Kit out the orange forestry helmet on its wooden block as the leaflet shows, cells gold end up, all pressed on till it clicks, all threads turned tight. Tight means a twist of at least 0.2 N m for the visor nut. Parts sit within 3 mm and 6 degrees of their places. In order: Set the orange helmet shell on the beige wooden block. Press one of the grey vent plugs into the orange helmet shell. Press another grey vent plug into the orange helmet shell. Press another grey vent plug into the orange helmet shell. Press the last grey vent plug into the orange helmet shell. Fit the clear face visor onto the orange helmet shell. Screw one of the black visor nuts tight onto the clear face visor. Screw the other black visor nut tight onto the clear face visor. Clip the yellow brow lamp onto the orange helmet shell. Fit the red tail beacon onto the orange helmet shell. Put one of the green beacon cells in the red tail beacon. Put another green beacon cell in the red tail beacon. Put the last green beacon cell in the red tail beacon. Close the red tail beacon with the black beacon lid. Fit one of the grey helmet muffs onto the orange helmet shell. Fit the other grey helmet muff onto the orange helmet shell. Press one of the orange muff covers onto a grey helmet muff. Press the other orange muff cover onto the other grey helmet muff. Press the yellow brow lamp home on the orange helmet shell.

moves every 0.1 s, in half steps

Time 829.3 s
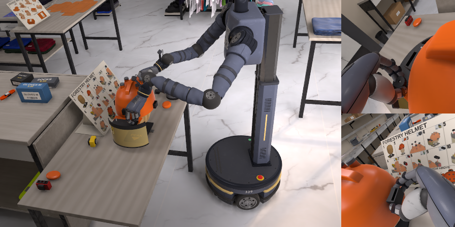C536 R439738654476542413404500526029t513524624i522568625m504569625r490543556l478542551e524738750 L432745580493600500574505568019t516470624i524436626m506437625r490460564l479460558e527713565

L501500498502550501500t502470488i498515495m499513494r500500497
L502500497500562500500r500500497l500500498
L501498498500566500500t497471488i498516494m501511495r500500497l500500498e530474465
L500498500500566500500t493472488i497517494m501509496r500500497l500500498
L498498499502566501500t489474489i497516494l500499498
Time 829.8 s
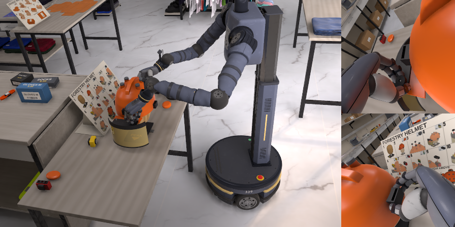C536 R439738654476542413404500526029t513524624i522568625m504569625r490543556l478542551e525738750 L433745579495600504598504521016t528468624i524434625m505440624r490460560l479460554e535708557

L499498502500556503500t491475490i497516495m501510496r500499497l500499498
L501498498499536502500t490475490m500512495l500499498
L503498500500520500500t489474490l500499498
Lt486476490i499513496r500499499
Lt485478491i499512496m501508496
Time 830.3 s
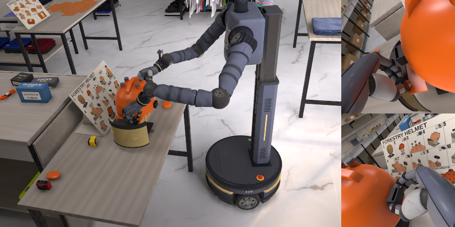C536 R439738654476542413403500526029t513524624i522568625m504569625r490543556l478542551e524738750 L432745580496600506600504492009t531464623i523437625m505442623r490459557l478459551e536707555

Lt485482493i499512497m501507497r499498499
Lt488485495i499510497m501506497
Lt494493498i499505499m500504499r500499500
Lt500500499i499500500m500501500r501501500
Lt500501500i499498500m500499500
Rt503543481i498475491m501477489 Lt499502500i500497500m500497500r500501500
Lt499503500i500497499m500496499
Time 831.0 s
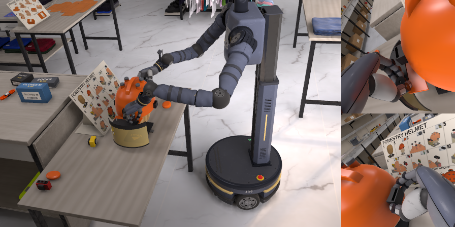C536 R439738654476542413403500526029t513524624i522568625m504569625r490543556l478542551e524738750 L432745579496600506600505492014t532466623i524434626m505439624r491459556l478458551e536707555

Lt494507501i500496499m500494500r500501502l500501502
Lt488508502i500496500m501493501r500501506l500501503
Lt488506501m502494501l501503504
L500500500t491503501i500501501m501498501l501501505
Lt495501500i500502500r500500502
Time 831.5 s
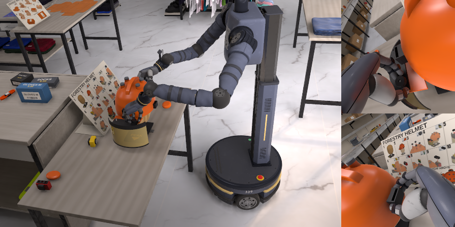C536 R439738654476542413404500526029t512524624i521568625m504569625r490543556l478542551e524738750 L433745580496600506600504491029t519474624i524430626m506431625r491460562l479461556e536707555

Lt497501500r500500502l500500503
hold
Lr499500502l500500502
Lt499500500r499500502
hold
L500500500500496500500r500500501
L502500501499488502500
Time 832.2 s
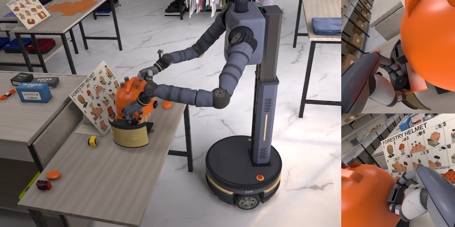C536 R439738654476542413404500526029t512524624i521568625m504569625r490543556l478542551e524738750 L432745579496600506600505493028t515475624i524432625m506432625r490460566l479461560e536707555

L500498503499470502500
L500498503500450500500i500501500
L502498504500438500500t500497500m500501500
L502498504497436500500t501491498i499504499m500504499r500500498l500500498
L499498504497448500500t500496500i500505500m501505500r500500501l501500500
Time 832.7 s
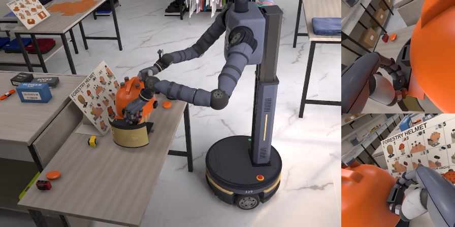C536 R439738654476542413404500526029t512524624i521568625m504569625r490543556l478542551e524738750 L433744580493600503593505537024t515471624i524432625m506433625r490460565l478461559e534710558

L499498504499466502500t500497500i501500500r500500501
L502498501499482502500t500503501i500499500m500499500l500500501
L502500501t502487496i499506498m499505497r500500499l500500499
L500500500498504499500t503476491i498513496m499512495r500500497l500500497
L500500500501512498500t502481494i499511497m500509497
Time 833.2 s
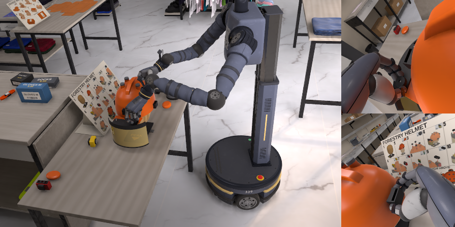C536 R439738654476542413404500526029t512524624i521568625m504568625r490543556l478542551e524738750 L433744580492600500586506551018t515468623i524434625m506436624r490460565l479461558e531711561

L500500500501530498500t502481494i498512497m500509497r500500497l501500497
L500500500500550500500t502480492i498512496r500500497
L500500500500562500500t501478491i498514496m500509496l501499498
L500500500500566500500r500500497l500500498
L500498500500554500500t498476490i498516495m500511495l500500498e508480486
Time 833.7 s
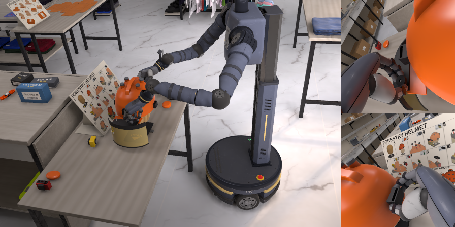C536 R439738654476542413404500526029t512524624i521568625m504568625r490543556l478542551e525738750 L433745579494600503600505508016t521466623i524433625m506438624r490460561l479460555e536708556

L499498502500534500500t496473488i497518494m500511495r500499497l500500498
L500498503500518500500t494472487i497519493m500511495l500499498
Lr500499498l500499498
Lt493472487r500499498
hold
Lt494474488l500499499
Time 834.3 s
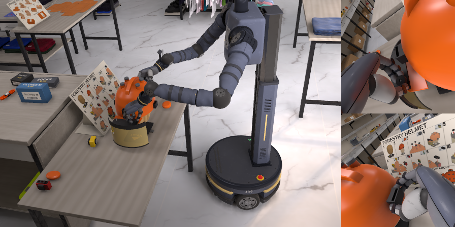C536 R439738654476542413404500526029t512524624i521568625m504568625r490543556l478542551e525738750 L433744579495600504600506492015t522466623i523433625m505439624r490459556l478459551e536706555

Lt495487496i499509498m500505498
Lt500501500i500499500m500499500r500500501l500500501
Lt500502500i500498500m500498500l500501501
Lt500503500i500497500m500497500
Lm500497500
hold
Li500501500
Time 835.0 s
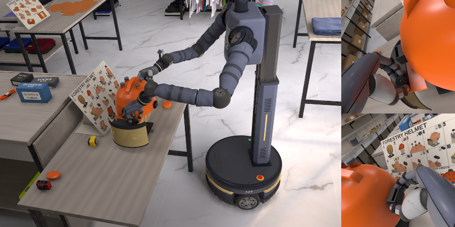C536 R439738654476542413404500526029t512524624i521568625m504568625r490543556l478542551e525738750 L433744580495600504599505492023t522470623i523429626m504434624r490459557l478459552e536706555

Li500502500
L500498500500492500500
L499496502500480500500
L500490503500474500500
L500484503500474500500
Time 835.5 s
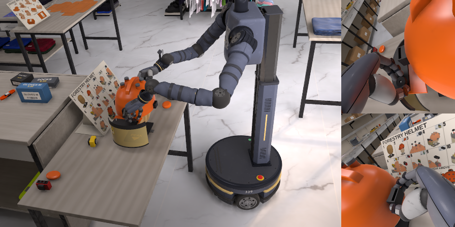C536 R439738654476542413404500526029t512524624i521568625m504568625r490543556l478542551e525738750 L433743580494600504600505506022t522470623i523431626m505434624r490459557l478459552e536706555

L502472501500480500500
L502462501t498503501r500500502l501500502
L500466500t495504501m501498501r500500504l501501504
L500484500t494504501r500501503l500501503
Lm501498501l501502503
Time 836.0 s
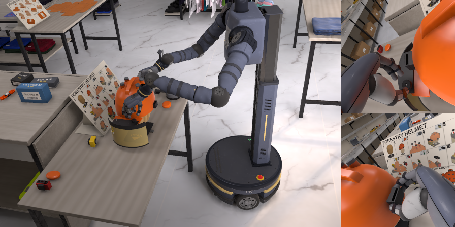C536 R439738654476542413404500526029t512524624i521568625m504568625r490543556l478542551e525738750 L433736580494600504599506512027t517473624i523431626m505433625r490459561l478460555e535705555

Lt497502500m501498501r500500502l501501503
Rt504542482i499476491m501478490 Lr500500502
Rt501521494i500488497m501489496 L506482502
Rt500499500i499500500m499500500 L516456505r500500502l500500501
Rt500499500i499502500m499502500 L523424519l500500501
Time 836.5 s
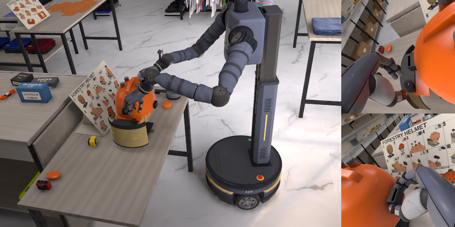C536 R439738654476542413404500526032t513522624i521569625m505569625r490543556l478542551e525738750 L435730581494600504599506512029t515475624i523431626m506431625r491459564l479461558e535703554

Rt499498500i499503500m499503500 L522398540r500500502l500500501
Rt499498500i500504500m500504500 L519382553r499500502
Rt500491499i501509500m500508500r500498502l500499502 L515378561e455462515
Rt502491500i502509500m501509500r500497504l500499503 L513394554r500500501
Rt502495500i502505500m502505500r500498506l501498506 L513418538
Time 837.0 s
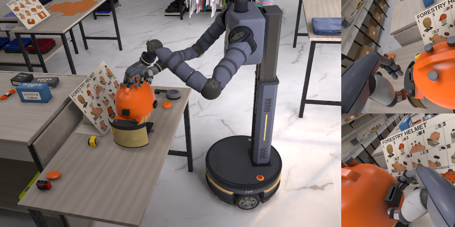C536 R439738654476542413403500526051t514513624i522579625m505579625r490541559l478541553e524738750 L440700595494600503599506512029t515475624i523431626m506431625r490460566l479461559e527694557

R504492511l501499504 L508450522
R510484529t501501500r500500503l500500502 L502478507
R516480557503498500500r500500502l500500502
R523480580507496501500r500500502e510476587
R529482598512492502500r500500502e512458610
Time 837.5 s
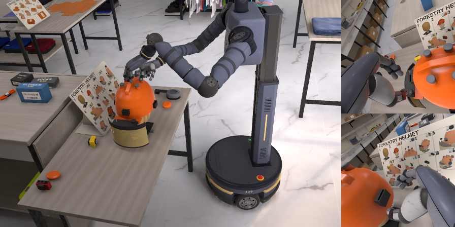C536 R444734668478546414403499524051t515514624i523580626m506579625r490540564l478540558e526735762 L440696596494600504599505512029t515475624i523431626m506431625r490460566l479461559e523692558

R535486607519486502500r500500502l501500501
R537488611526480503500r500500502 L502500501
R534488611530478504500
R534488611532476505500l500499501
R534488611531476507500
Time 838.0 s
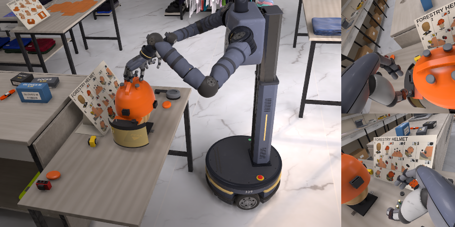C536 R454732698490566425401491505051t515514624i523580626m506579625r490540566l479539559e533715793 L440696596494600504599506512029t515475624i523431626m506431625r490460566l479461559e523692558

R534488611529476505500
R535488610529476505500
R535488610526478506500
R535488607522480507500
R530490591516486505500
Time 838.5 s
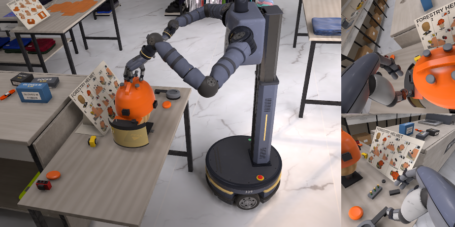C536 R463729728498581442402486484051t515514624i523580626m506579625r490540566l478539559e549693810 L440696596494600504599506512029t515475624i523431626m506431625r490460566l479461559e523692558

R525494568510490503500
R513496541506494502500
R503498515
hold
hold
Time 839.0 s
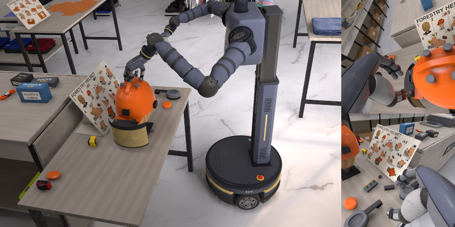C536 R466729736499583445403486480051t515514624i523580626m506579625r490540566l478539559e556689813 L440696596494600503599505512029t515475624i523431626m506431625r490460566l479461559e523692558

hold
B500500496
B500500488
B500500477
R502500504 B500500465
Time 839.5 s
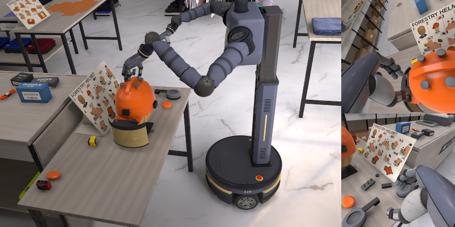C536 R469729741497584445402486484051t515514624i523580626m506579625r490540566l478539559e560689814 L437696603494600504600506508029t515475624i523431626m506431625r490460566l479461559e519692561

L499498504 B500500455
R502500504 B500500446
R500500503 L500500503 B500500438
L500500503 B500500431
R502500501 B500500426
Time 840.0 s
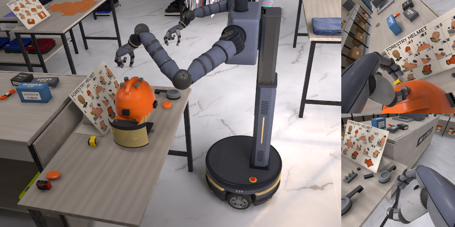C536 R487729768484584447401486507051t515514624i523580626m506579625r490540566l478539559e590688818 L424696641495600505599505485029t515475624i523431626m506431625r490460566l479461559e496692579

B500500423
B500500422
B500500423
B500500424
B500500428
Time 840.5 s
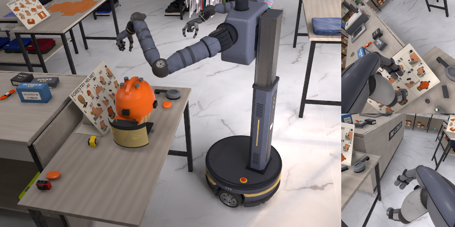C536 R518729795470583454408486535051t515514624i523580626m506579625r490540566l478539559e631688813 L421696691497600506590505457029t515475624i523431626m506431625r490460566l479461559e472692611

B500500433
B500500441
B500500449
L500500497 B500500459
R497500498 L498500496 B500500469
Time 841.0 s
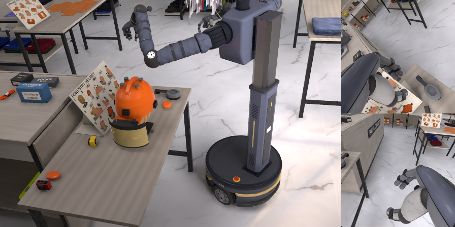C536 R542729807461583461416486553051t515514624i523580626m506579625r490540566l478539559e659688801 L427696725498600506580505440029t515475624i523431626m506431625r490460566l479461559e460692638

B500500480
L498500496 B500500491
R498498499
hold
R498500499
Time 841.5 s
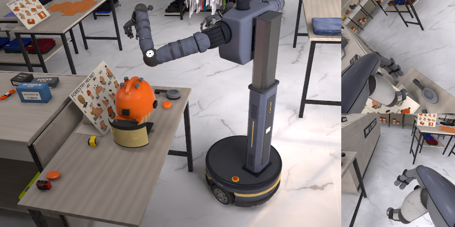C536 R545729808460583462418486555051t515514624i523580626m506579625r490540566l478539559e663689799 L428696728498600507578506438029t515475624i523431626m506431625r490460566l479461559e459692643

L500500500
hold
hold
hold
L496520486500492500500t500506500i501494500m500495500
L491544473500480500500
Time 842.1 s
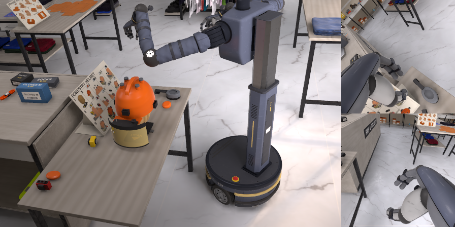C536 R545729808460583462418486555051t515514624i523580626m506579625r490540566l478539559e663689799 L427697727498600507580506440031t515476624i523430626m506430626r490460566l479461559e459693641

L487572456500464500500
L482590445499450502500m500498500
L482594442497442500500
L484586446497438500500
L484580449497438500500
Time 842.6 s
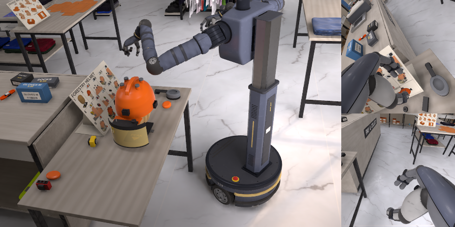C536 R545729808460583462418486555051t515514624i523580626m506579625r490540566l478539559e663689799 L423720713495600504598505482041t515481624i524425626m506425626r490460566l479461559e463700631

L482576452497438500500
L480572451498436499500
L480570451498436499500e506524512
L482570452498438499500
L482570452497438500500
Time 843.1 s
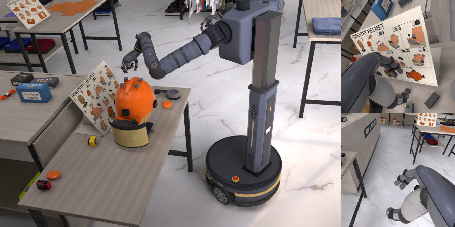C536 R545729808460583462418486555051t515514624i523580626m506579625r490540566l478539559e663689799 L417740700495600500591505540041t515481624i524425626m506425626r490460566l479461559e465707633

L483574451496438499500
L484574449498438499500
L486580448498438499500
L487586446498438499500
L486596448498440499500e513530528
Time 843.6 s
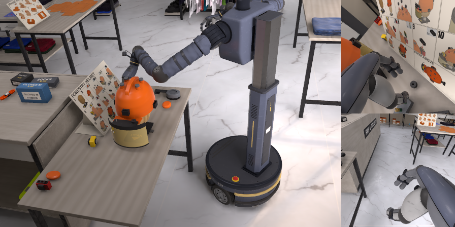C536 R545729808460583462418486555051t515514624i523580626m506579625r490540566l478539559e663689799 L413761686497600496553504584041t515481624i524425626m506425626r490460566l479461559e469717639

L487600452498446499500e513528531
L492584468500464500500e512524527
L497562485500482500500
L499532494
hold
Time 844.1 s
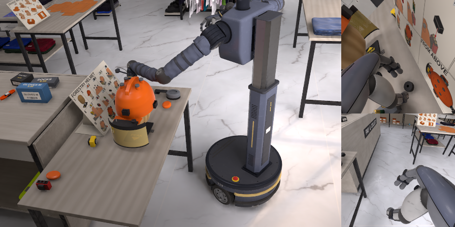C536 R545729808460583462418486555051t515514624i523580626m506579625r490540566l478539559e663689799 L411781678500600495527504596041t515481624i524425626m506425626r490460566l479461559e472722646

L500500500499500502500
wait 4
L500498500
hold
hold
hold
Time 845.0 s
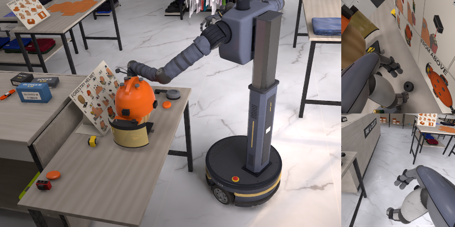C536 R545729808460583462418486555051t515514624i523580626m506579625r490540566l478539559e663689799 L411781678499600495527505596041t515481624i524425626m506425626r490460566l479461559e472722646

L500518500
L500538500
L502544501
L500536500503500500500
L500522500
